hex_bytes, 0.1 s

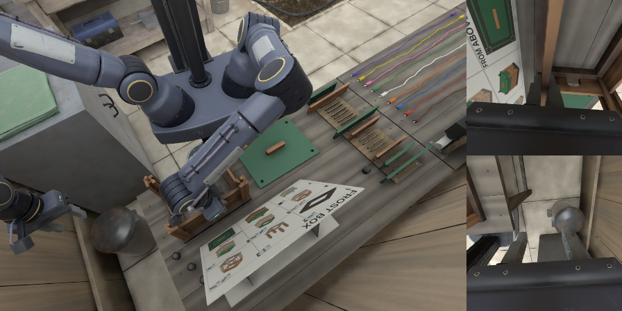R -494 576 122, 0 100 0, -84 0 -54, 56. L -92 664 192, 29 94 18, -54 0 84, 8. Base. Camera 777, -8 88 46, 100 9 0

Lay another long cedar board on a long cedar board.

8008008008008008007CD805800818800800800FEF800800800
